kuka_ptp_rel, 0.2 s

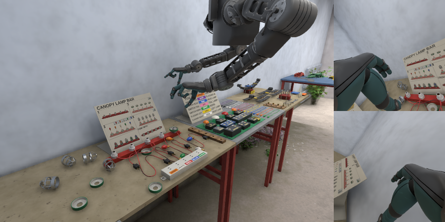R joints -59 23 7 135 1 -3 17, 319 -275 326, 56 9 -82, 81 15 57, 72, tips 15 -12 123, 15 105 124, 6 43 75, -10 40 66. L joints -37 82 -35 135 -71 -55 123, 314 269 324, 56 -11 -82, -81 13 -57, 67, tips 15 -6 124, 24 -88 125, 6 -88 125, -10 -40 66. Torso joints 670. Base. Camera 408 1186 588, -3 -95 -32, -100 4 -2

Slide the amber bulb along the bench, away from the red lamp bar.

R: PTP_REL {A1 0.23, A2 0.05, A3 -0.03, A4 -0.03, A5 0.03, A6 -0.12, A7 0.02}
L: PTP_REL {A1 0.15, A2 -0.07, A3 0.09, A4 -0.03, A5 0.13, A6 0.14, A7 -0.08}
SET_base({forward 4.0, left 3.6, turn_left 1.43})
